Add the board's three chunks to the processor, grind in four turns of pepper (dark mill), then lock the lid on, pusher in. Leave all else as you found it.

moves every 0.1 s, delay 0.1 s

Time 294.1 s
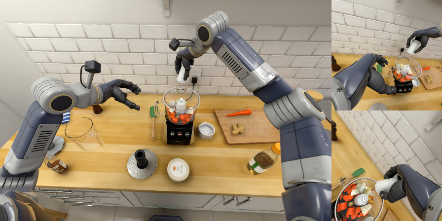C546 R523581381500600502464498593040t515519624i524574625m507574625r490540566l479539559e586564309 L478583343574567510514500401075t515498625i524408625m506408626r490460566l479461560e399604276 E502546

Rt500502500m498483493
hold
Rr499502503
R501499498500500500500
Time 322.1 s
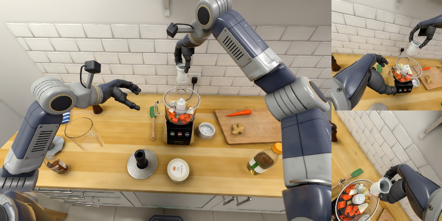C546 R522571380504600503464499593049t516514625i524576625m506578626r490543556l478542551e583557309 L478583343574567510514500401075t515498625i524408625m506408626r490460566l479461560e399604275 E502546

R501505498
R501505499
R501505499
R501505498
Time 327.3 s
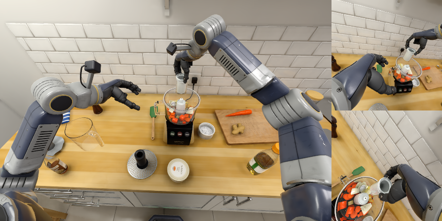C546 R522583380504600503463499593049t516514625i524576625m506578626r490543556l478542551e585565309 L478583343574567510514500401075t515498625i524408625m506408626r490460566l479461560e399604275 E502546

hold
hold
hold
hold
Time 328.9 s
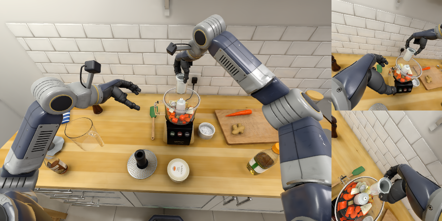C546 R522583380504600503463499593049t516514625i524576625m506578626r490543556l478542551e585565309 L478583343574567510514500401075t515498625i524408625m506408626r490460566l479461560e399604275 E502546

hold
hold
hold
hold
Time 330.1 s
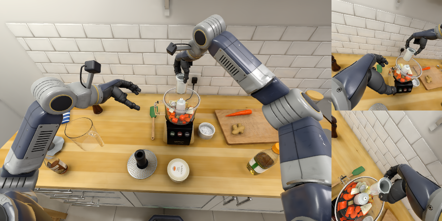C546 R522583380504600503463499593049t515514625i524576625m506578626r490543556l478542551e585565309 L478583343574567510514500401075t515498625i524408625m506408626r490460566l479461560e399604275 E502546

hold
hold
hold
hold
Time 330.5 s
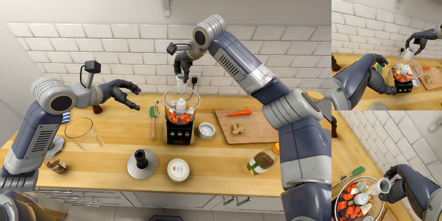C546 R522583380504600503463499593049t515514625i524576625m506578626r490543556l478542551e585565309 L478583343574567510514500401075t515498625i524408625m506408626r490460566l479461560e399604275 E502546

Rt501514498i499494499m500492498
Rt500506500i499497500m500497500
Rt500499500i500501500m500501500
Rt500498500i500502500m500502500
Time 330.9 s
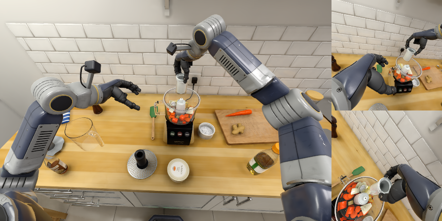C546 R522583380504600503463499593050t516513625i524577625m506579626r490543556l478542551e585565309 L478583343574567510514500401075t515498625i524408625m506408626r490460566l479461560e399604275 E502546

Rt500498500i500503500m500503500
Rt500497500i500504500m500504500
Rt500493500i500509500m500508500r500499502l500499502
Ri500508500r500498506l500499503
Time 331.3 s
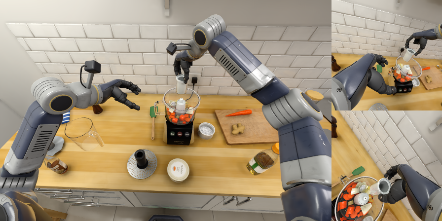C546 R522583380504600503463499593057t516510625i524581625m506583626r490543556l478542551e585565309 L478583343574567510514500401075t515498625i524408625m506408626r490460566l479461560e399604275 E502546

Rt500497500r500499505
Rl501499505
Rt499498499i500502500m500502499r500498503
R501492499t500497499i500504500m500503499r500498504l501499504e499492501
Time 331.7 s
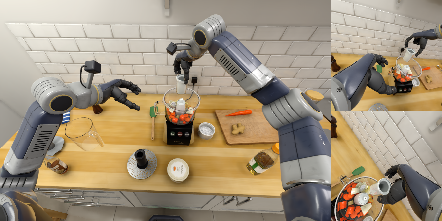C546 R522583380504600503463499593068t515505625i524588625m506588626r490541561l478540556e585565309 L478583343574567510514500401075t515498625i524408625m506408626r490460566l479461560e399604275 E502546

R501482498t500497500i500503500m500503500l500500502
R502474497l500500501
R503472496r500501501
R511473491r500501501
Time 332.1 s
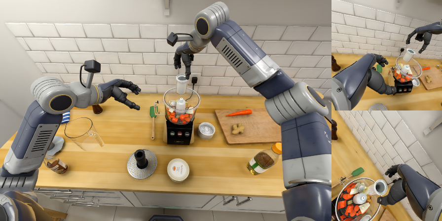C546 R515568382504600503463499593074t515502624i524591625m506592625r490539565l479539559e577554311 L470576345574567510514500401075t515498625i524408625m506408626r490460566l479461560e391597278 E502546

R521475483
R528478478
R531481476e525493487
R528484478
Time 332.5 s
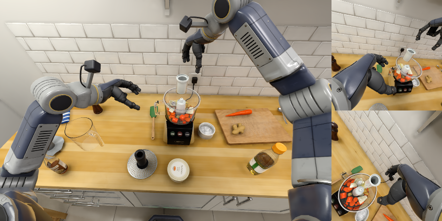C546 R524558375503600503464498593075t515502625i524591625m506592625r490540566l479539559e583550309 L470576345574567510513500401075t515498625i524408625m506408626r490460566l479461560e392597278 E502546

R522487483
R512492490
R504497496500500499500
hold
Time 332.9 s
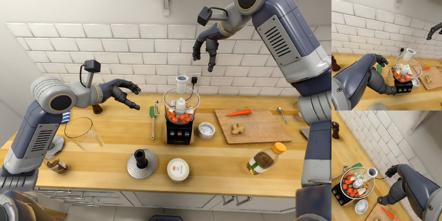C546 R531557369503600503463498593075t515502625i524591625m506592625r490540566l479539559e589551304 L469580344574567511514500401075t515498625i524408625m506408626r490460566l479461560e391601277 E502546

hold
R500500498
hold
hold
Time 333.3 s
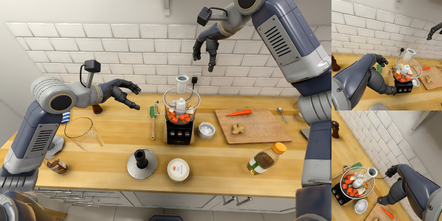C546 R532554370504600503464499593075t515502625i524591625m506592625r490540566l479539559e590548304 L470576345574567510514500401075t515498625i524408625m506408626r490460566l479461560e391597278 E502546

hold
hold
hold
hold
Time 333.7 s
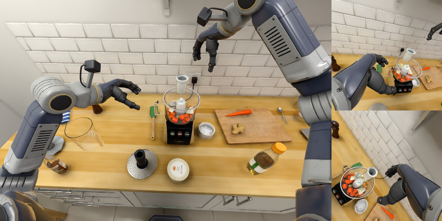C546 R532554370504600503464499593075t515502625i524591625m506592625r490540566l479539559e590548304 L470576345574567510514500401075t515498625i524408625m506408626r490460566l479461560e391597278 E502546

hold
hold
hold
hold
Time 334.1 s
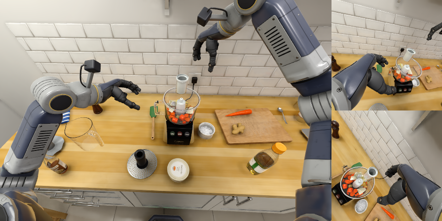C546 R532554370504600503464499593075t515502625i524591625m506592625r490540566l479539559e590548304 L470576345574567510514500401075t515498625i524408625m506408626r490460566l479461560e391597278 E502546

hold
hold
hold
hold
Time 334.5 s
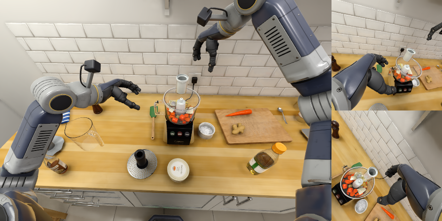C546 R532554370504600503464499593075t515502625i524591625m506592625r490540566l479539559e590548304 L470576345574567510514500401075t515498625i524408625m506408626r490460566l479461560e391597278 E502546

hold
hold
hold
hold
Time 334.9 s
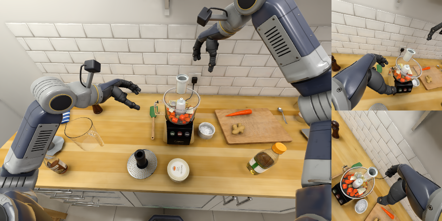C546 R532554370504600503464499593075t515502625i524591625m506592625r490540566l479539559e590548304 L470576345574567510514500401075t515498625i524408625m506408626r490460566l479461560e391597278 E502546

hold
hold
hold
hold
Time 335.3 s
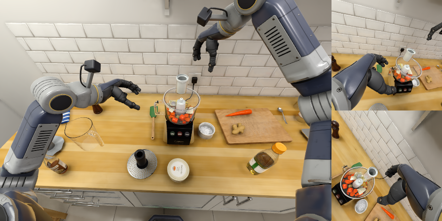C546 R532554370504600503464499593075t515502625i524591625m506592625r490540566l479539559e590548304 L470576345574567510514500401075t515498625i524408625m506408626r490460566l479461560e391597278 E502546

hold
hold
hold
hold
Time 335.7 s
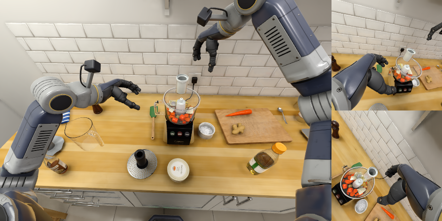C546 R532554370504600503464499593075t515502625i524591625m506592625r490540566l479539559e590548304 L470576345574567510514500401075t515498625i524408625m506408626r490460566l479461560e391597278 E502546

hold
hold
hold
hold
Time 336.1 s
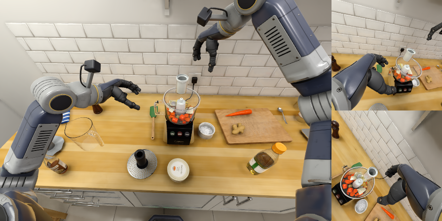C546 R532554370504600503464499593075t515502625i524591625m506592625r490540566l479539559e590548304 L470576345574567510514500401075t515498625i524408625m506408626r490460566l479461560e391597278 E502546

hold
hold
hold
hold
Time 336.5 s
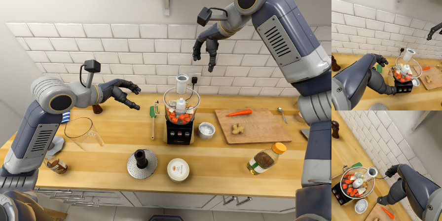C546 R532554370504600503464499593075t515502625i524591625m506592625r490540566l479539559e590548304 L470576345574567510514500401075t515498625i524408625m506408626r490460566l479461560e391597278 E502546

hold
hold
hold
hold
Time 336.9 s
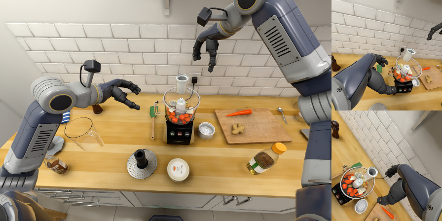C546 R532554370504600503464499593075t515502625i524591625m506592625r490540566l479539559e590548304 L470576345574567510514500401075t515498625i524408625m506408626r490460566l479461560e391597278 E502546

hold
hold
hold
hold
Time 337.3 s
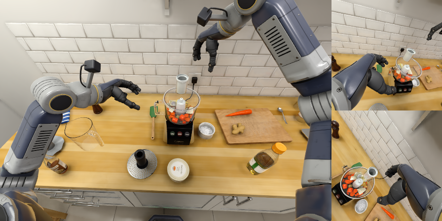C546 R532554370504600503464499593075t515502625i524591625m506592625r490540566l479539559e590548304 L470576345574567510514500401075t515498625i524408625m506408626r490460566l479461560e391597278 E502546

hold
hold
hold
hold
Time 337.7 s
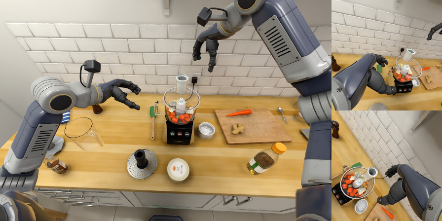C546 R532554370504600503464499593075t515502625i524591625m506592625r490540566l479539559e590548304 L470576345574567510514500401075t515498625i524408625m506408626r490460566l479461560e391597278 E502546

hold
hold
hold
hold
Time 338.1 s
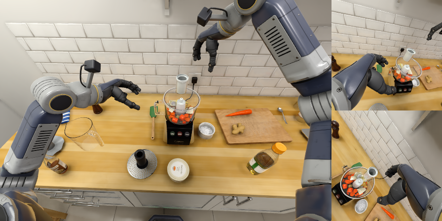C546 R532554370504600503464499593075t515502625i524591625m506592625r490540566l479539559e590548304 L470576345574567510514500401075t515498625i524408625m506408626r490460566l479461560e391597278 E502546

hold
hold
hold
hold
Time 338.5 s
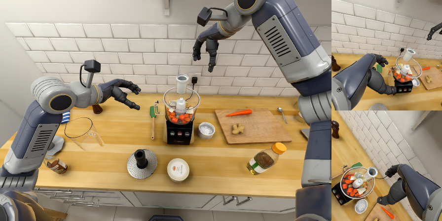C546 R532554370504600503464499593075t515502625i524591625m506592625r490540566l479539559e590548304 L470576345574567510514500401075t515498625i524408625m506408626r490460566l479461560e391597278 E502546

hold
hold
hold
hold
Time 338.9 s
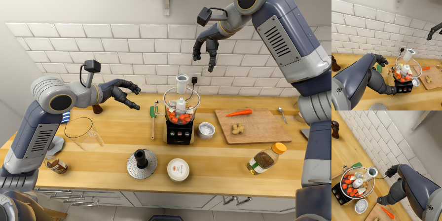C546 R532554370504600503464499593075t515502625i524591625m506592625r490540566l479539559e590548304 L470576345574567510514500401075t515498625i524408625m506408626r490460566l479461560e391597278 E502546

hold
hold
hold
hold
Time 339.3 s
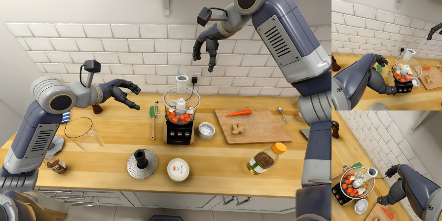C546 R532554370504600503464499593075t515502625i524591625m506592625r490540566l479539559e590548304 L470576345574567510514500401075t515498625i524408625m506408626r490460566l479461560e391597278 E502546

hold
hold
hold
hold
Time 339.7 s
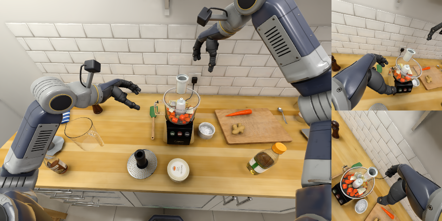C546 R532554370504600503464499593075t515502625i524591625m506592625r490540566l479539559e590548304 L470576345574567510514500401075t515498625i524408625m506408626r490460566l479461560e391597278 E502546

hold
hold
hold
hold
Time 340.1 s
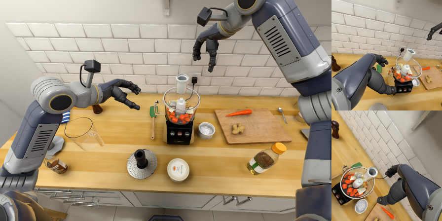C546 R532554370504600503464499593075t515502625i524591625m506592625r490540566l479539559e590548304 L470576345574567510514500401075t515498625i524408625m506408626r490460566l479461560e391597278 E502546

hold
hold
hold
hold
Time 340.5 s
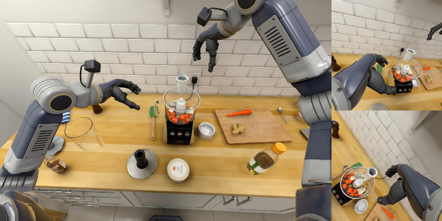C546 R532554370504600503464499593075t515502625i524591625m506592625r490540566l479539559e590548304 L470576345574567510514500401075t515498625i524408625m506408626r490460566l479461560e391597278 E502546

hold
hold
hold
hold
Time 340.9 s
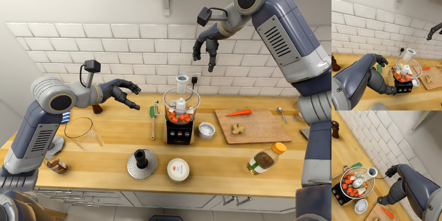C546 R532554370504600503464499593075t515502625i524591625m506592625r490540566l479539559e590548304 L470576345574567510514500401075t515498625i524408625m506408626r490460566l479461560e391597278 E502546

hold
hold
hold
hold
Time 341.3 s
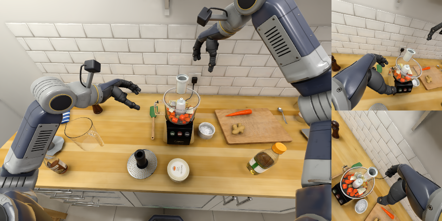C546 R532554370504600503464499593075t515502625i524591625m506592625r490540566l479539559e590548304 L470576345574567510514500401075t515498625i524408625m506408626r490460566l479461560e391597278 E502546

hold
hold
hold
hold
